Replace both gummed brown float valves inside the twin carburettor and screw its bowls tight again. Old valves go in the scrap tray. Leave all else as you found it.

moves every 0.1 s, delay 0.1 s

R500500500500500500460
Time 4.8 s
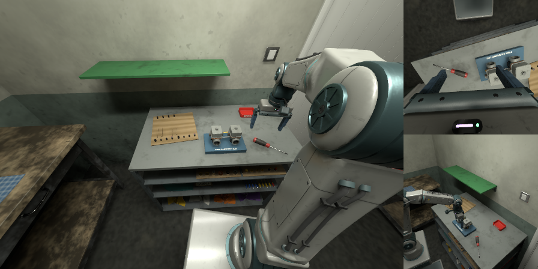C547 R572608355500600500401500515110e546526274

R503507504498496499460
R508519511496489498460
R514532520493481497484
R518541526491475496500
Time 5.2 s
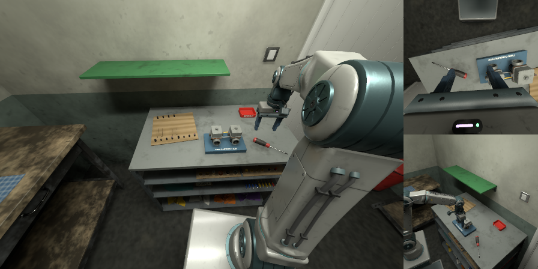C547 R574613358502600496400502504056e547527278

R520546528490471495500
R520548529489470495500
R521548530489470495500
R522548530490471495500
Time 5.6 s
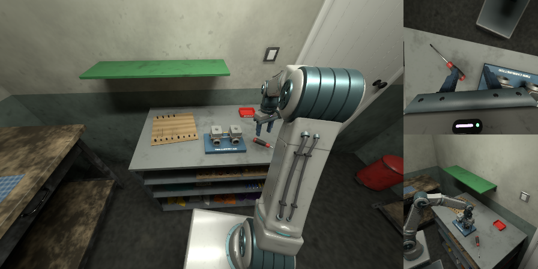C547 R584635371515597482410505456055e552539306

R521547530490471494500
R521546530490471494500
R519542528491474495500
R516534523493478496500
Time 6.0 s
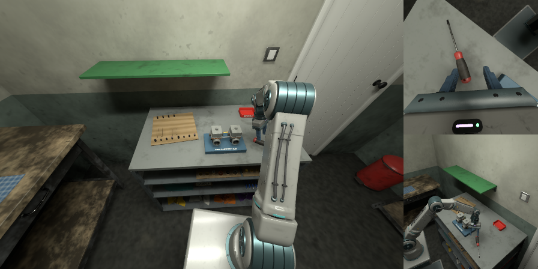C547 R592655383530592476436501423055e556555324

R510521514496486498500
R504508506499494499500
hold
hold
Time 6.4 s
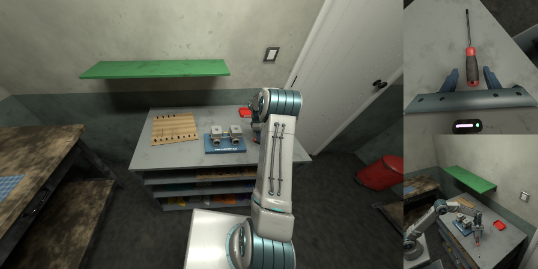C547 R595660387535591477446499416055e556560328

hold
R499501499
R498503498500499500500
R499510498
R500517499
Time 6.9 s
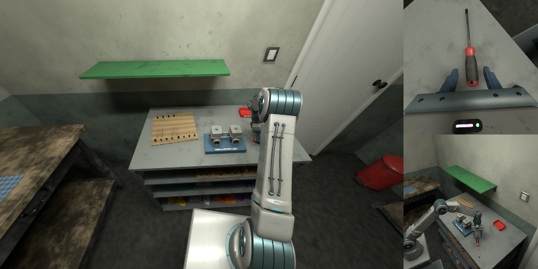C547 R595661387535591477447500415055e556560328

R500522500
R500520500
R500515500
R500509500
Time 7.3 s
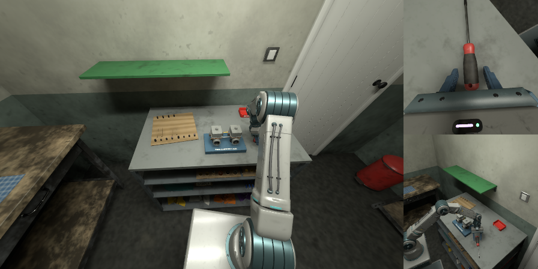C547 R595670387536591477447500415055e556564331

R500504500
hold
R500501500500500500460
R500501500500500500460
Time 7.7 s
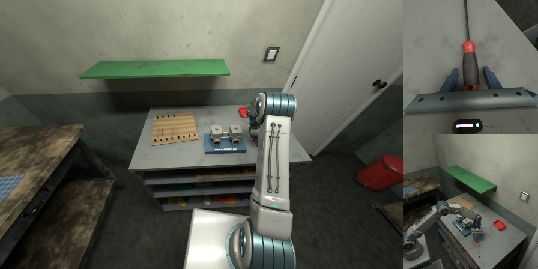C547 R595671387536591477447500415055e556565332

R500501500500500500460
R500501500500500500490
R500501500500500500490
R500501500500500500490
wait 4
R500488499
R502475498501500502500
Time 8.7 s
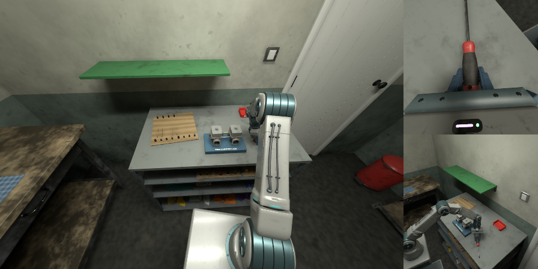C547 R595671387536591477447500415032e556564331

R504460497507500512500
R505453496514500523500
R507448495518500529500
R507449495518500530500
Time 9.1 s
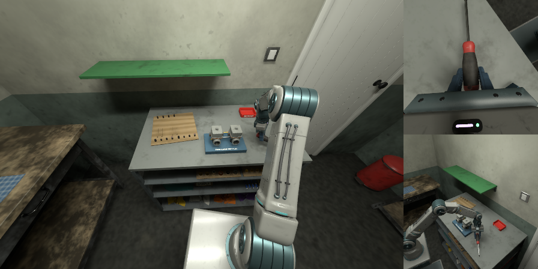C547 R596657386520597487447500415032e563554320

R506455496518500530500
R506462497519499531500
R507466497520499532500
R509468496520500532500
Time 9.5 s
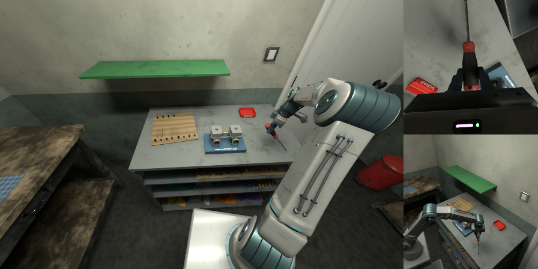C547 R598636384471594517448500415032e584546298

R509475496520500532500
R509484495520500533500
R510492495520500533500
R510496495520500532500
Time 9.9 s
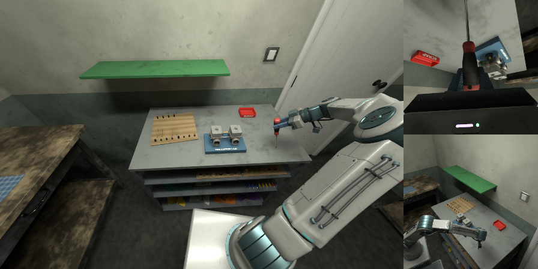C547 R601628382438568538447500415032e599551290

R509501495517500527500
R509506496512500520500
R510510495
R513512492499500499500
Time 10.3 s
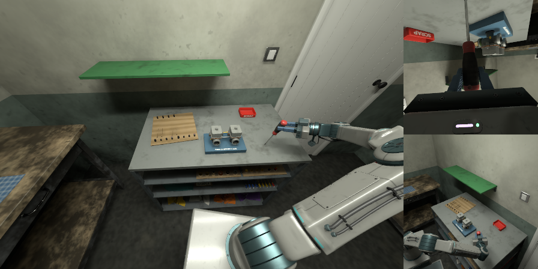C547 R605628380419529550448500415032e616567284

R515511490495500492500
R518513489492500487500
R519515490490501482500
R516514492489501480500
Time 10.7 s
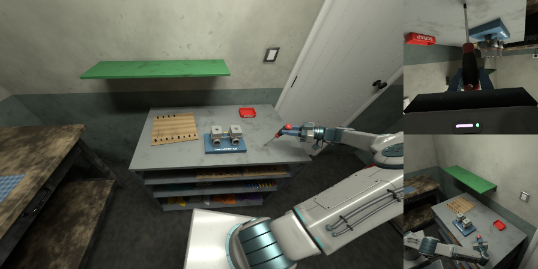C547 R611632376419534549448499415033e617568283

R515514492489501480500
R514514493489501481500
R514514492488501481500
R512512493488500481500
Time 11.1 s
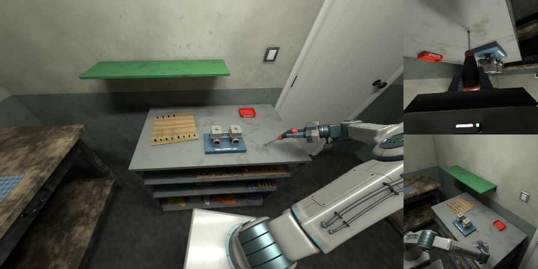C547 R618636372433561542447500415032e609559286

R511511494489500482500
R511511493489500483500
R507507496493500488500
hold
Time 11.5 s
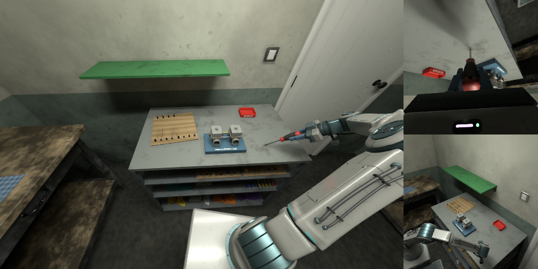C547 R622639370446577534447500415032e604555288

hold
R503493498
R502482498
R499477499
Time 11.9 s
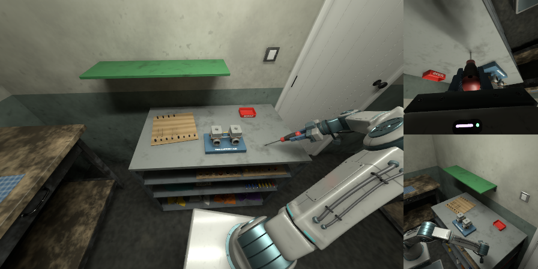C547 R623638369450581531447500415031e601553288

R499480500
R500475500
R500463500
R499449499
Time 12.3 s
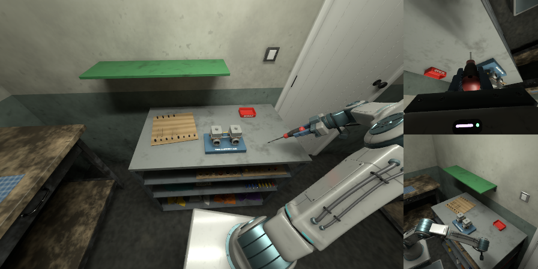C547 R623627369450581531448500415031e598549286

R497440500
R488439501499502500500
R476444503497504499500
R460460505494509497500
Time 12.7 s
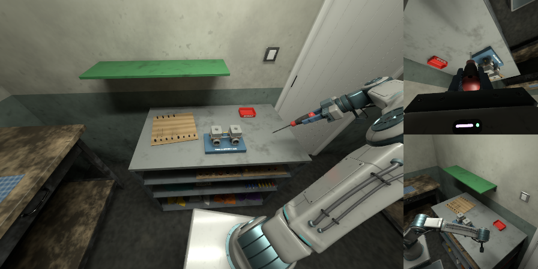C547 R621605369451582531446500416031e593544284

R448478508491514496500
R439489508490517495500
R437494507491516495500
R437495506491516495500
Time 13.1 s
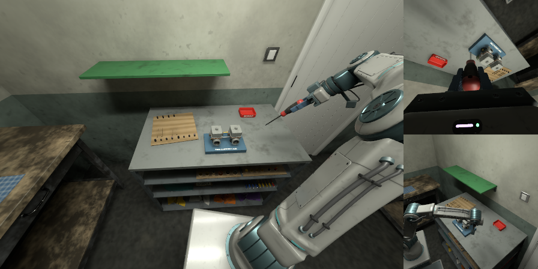C547 R601593372462588529432494427031e575534281

R440496506491516496500
R439496508490516496500
R437495508490516495500
R437495506491516495500
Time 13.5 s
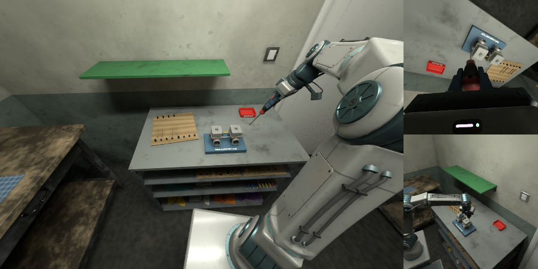C547 R571591376476594523415491449031e556528279

R438495506491516496500
R439495506491516496500
R437496507491516495500
R438499507492516495500
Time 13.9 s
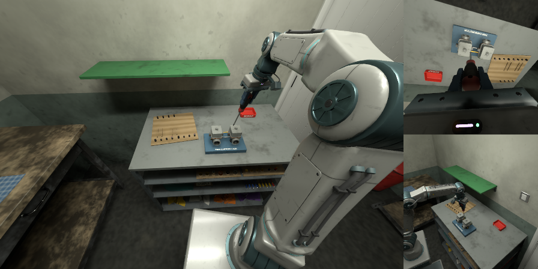C547 R544589379488598514405492471031e549528283

R440502507494516494500
R452504505496514495500
R464503504497510496500
R481501501499506498500
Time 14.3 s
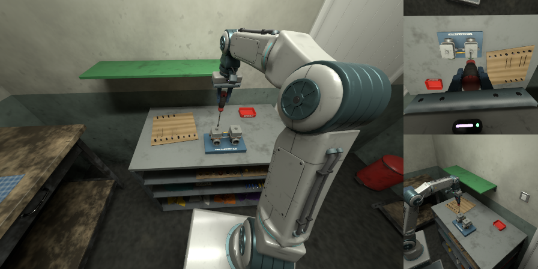C547 R523590381498600508400499490031e545531290

R495501501500502500500
R501500499
hold
hold
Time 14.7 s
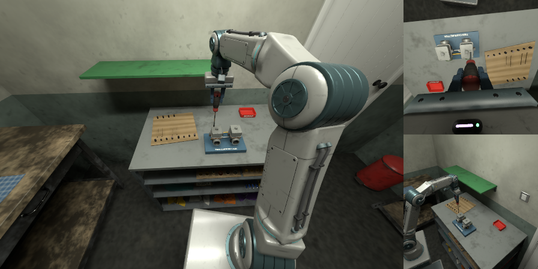C547 R518591382500600507400500496031e543532293

Re505501503
Re509502504
R502500500e510502505
Re509502504
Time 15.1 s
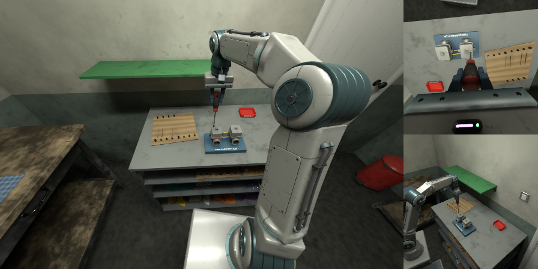C547 R518591382500600507400500495031e545532294

hold
R500499500
R500499500
hold
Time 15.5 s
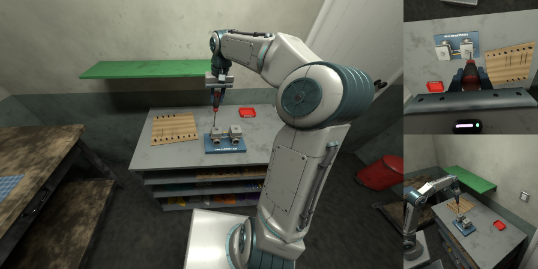C547 R518590382500600507400500495031e547533294

hold
R493503502499501500500
R486508502
R487517503499500500500
R493522501
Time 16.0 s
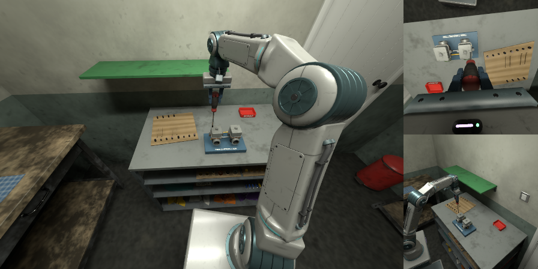C547 R515592382500600506400500496031e547533296

R499522501
R500519500
R500513500
R500508500
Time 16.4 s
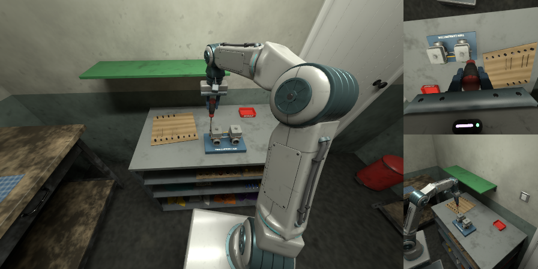C547 R514601383500600505400500496031e547534298

R500504500
hold
hold
R500501500
R500502500
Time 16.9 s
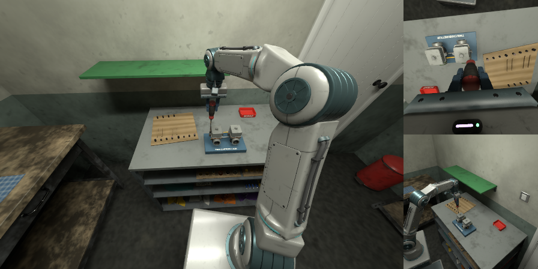C547 R513603383500600505400500496031e547534298

hold
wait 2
R500501501
R500501502
R500501504
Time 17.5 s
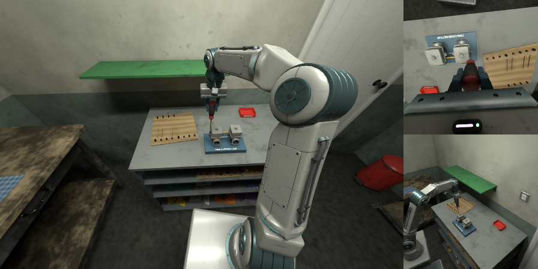C547 R513603383500600505400500496031e547534298

R500501504
R500501505
R500501505
R500501505
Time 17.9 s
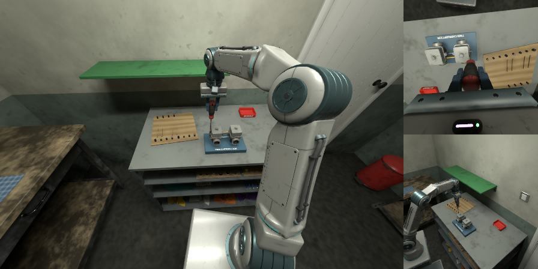C547 R513603384500600504400500496031e547536301

R500501505
hold
R500502500
R500503496503500500500
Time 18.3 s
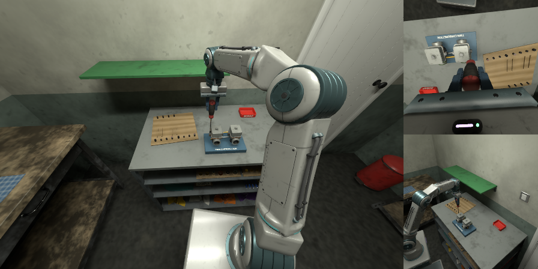C547 R513603385500600503400500496031e547536301

hold
hold
hold
R501501500500477500500
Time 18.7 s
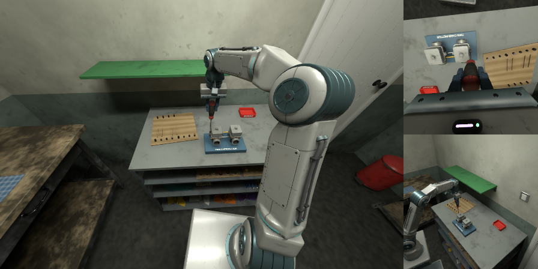C547 R513604383500600505400500496031e547535299

R501501501500455500500e513503505
R501501501500446500500
R501501501500445500500
R501501502500444500500
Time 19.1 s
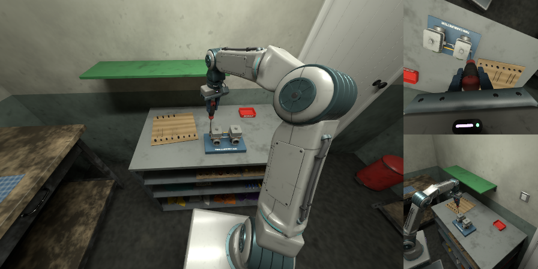C547 R514604384497600504415500447031e550536301

R501501501500444500500e517510513
R502501502500444501500
R502501501500445501500
R500501501500445500500
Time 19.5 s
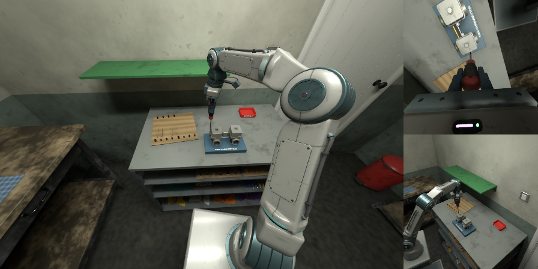C547 R514604384494600500490500400031e558541306

R500501501500445500500
R499501502499445500500
R499501502499445500500e511517518
R499501502499444500500
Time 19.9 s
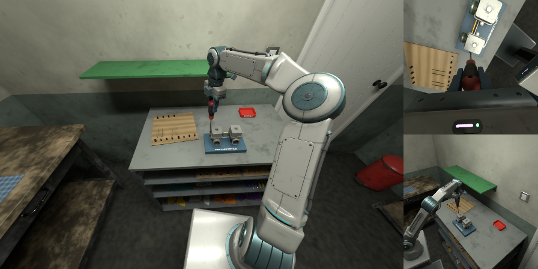C547 R514604385496600497557500418031e561545311

R500501501499444501500
R501501499500445501500
R499501499500445500500
R499501500499445500500
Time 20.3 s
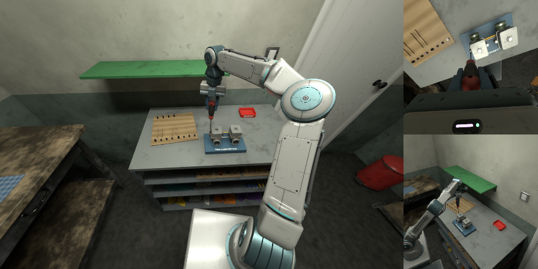C547 R513604385500600495600500495031e566552318

R500500500499450500500e506515512
R500496500499472500500
R501493498500500500500
R501493498500528500500
